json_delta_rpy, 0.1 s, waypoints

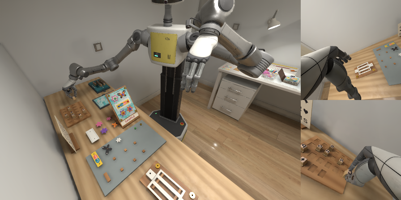R 657 -557 106, 0 -1 -100, 95 -31 0, 3, tips 16 37 134, 17 65 135, 7 47 69, -11 46 61. L 593 356 474, 0 0 -100, -100 0 0, 104, tips 9 10 133, 25 -112 135, 7 -113 135, -11 -113 131. Base. Camera 1015 451 712, -65 -43 -63, -52 85 -4

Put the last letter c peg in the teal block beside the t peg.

{"right": {"position": {"x": -73.7, "y": -21.6, "z": 2.0}, "rotation": {"roll": 0.3, "pitch": 0.5, "yaw": 0.9}, "grip": 0.00, "thumb": {"thumb_x": 0.7, "thumb_y": 9.2, "thumb_z": -2.5}, "index": {"index_x": 1.4, "index_y": -9.8, "index_z": -3.0}, "middle": {"middle_x": 0.0, "middle_y": 0.7, "middle_z": -1.2}, "ring": {"ring_x": 0.0, "ring_y": -0.1, "ring_z": -0.1}}, "left": {"position": {"x": 0.6, "y": 0.7, "z": -0.5}, "rotation": {"roll": 0.0, "pitch": -0.1, "yaw": 0.0}}}
